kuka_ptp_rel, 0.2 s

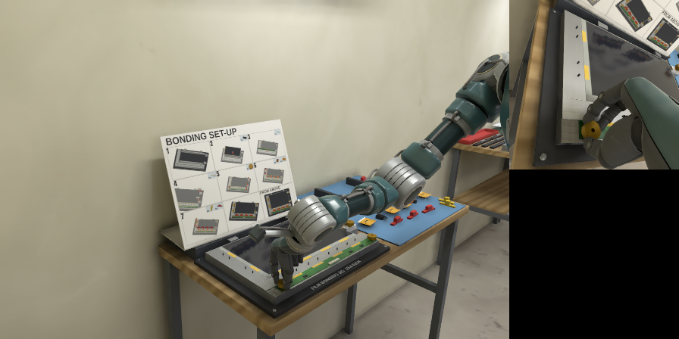R joints 43 -5 -46 59 -8 -110 112, 587 -14 46, 1 0 -100, 21 -98 0, 13, tips 10 32 123, 24 59 125, 1 61 124, -10 43 56, -22 42 51. Torso joints 784. Base. Camera 693 797 565, -5 -95 -30, -100 5 1

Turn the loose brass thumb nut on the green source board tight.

PTP_REL {A1 4.63, A2 -2.30, A3 -1.05, A4 -9.24, A5 6.60, A6 -2.24, A7 12.45}
GRIP(0.3)
